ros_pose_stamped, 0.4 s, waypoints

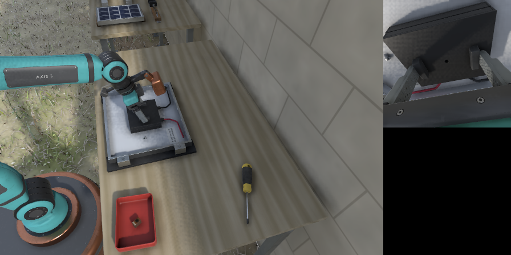R 561 -64 47, 29 -11 -95, 34 94 0, 95. Camera 293 -721 734, 41 52 -75, 80 -60 3
pose: {position: {x: 0.5614, y: -0.0644, z: 0.0467}, orientation: {x: 0.171, y: 0.972, z: -0.028, w: 0.156}}
gripper: {position: 0.0954}

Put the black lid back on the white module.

pose: {position: {x: 0.5610, y: -0.0648, z: 0.0456}, orientation: {x: 0.171, y: 0.972, z: -0.028, w: 0.155}}
gripper: {position: 0.1084}
